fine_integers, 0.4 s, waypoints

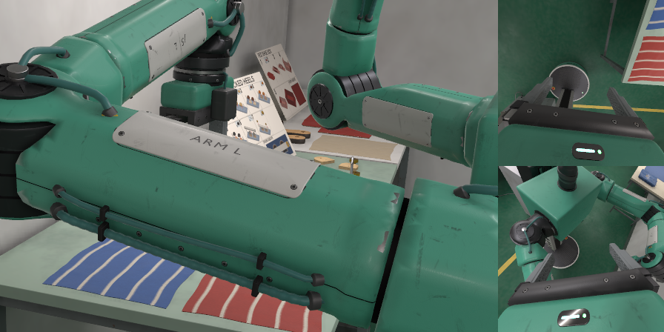R 286 -240 620, -32 65 -69, 67 67 32, 110. L 494 -85 352, 0 0 -100, 0 -100 0, 110. Base. Camera 108 724 614, 35 -90 -26, -92 -38 6
28555,-23971,61997,-7884,-23385,-7482,11000,49415,-8473,35202,-31396,-1,25,11000,0,0,0

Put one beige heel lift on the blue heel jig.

36791,-20768,50094,-9244,-24218,-5482,11000,49408,-8492,35289,-31405,0,14,11000,1,-1,-1
